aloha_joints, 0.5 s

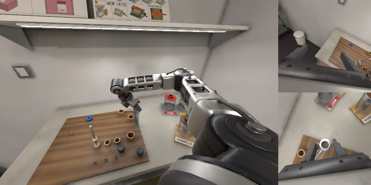R joints 91 61 -97 105 -112 107 136, 423 -395 1014, -4 -52 -85, -100 7 0, 52. L joints 130 81 -117 139 -122 56 59, 450 247 1169, 82 -17 -54, -20 -98 1, 110. Torso joints 469. Base. Head -48 29. Camera 101 -67 1369, 59 -65 -48, -74 -67 0
[2.273, 1.409, -2.043, 2.421, -2.133, 0.982, 1.030, 1.00, 1.590, 1.062, -1.694, 1.836, -1.959, 1.876, 2.382, 0.47, 0.469, 0.000, 0.000, 0.000, -0.834, 0.500]

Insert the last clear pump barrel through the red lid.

[2.273, 1.409, -2.043, 2.421, -2.133, 0.982, 1.030, 1.00, 1.590, 1.063, -1.694, 1.837, -1.959, 1.876, 2.382, 0.00, 0.469, 0.000, 0.000, 0.000, -0.833, 0.500]
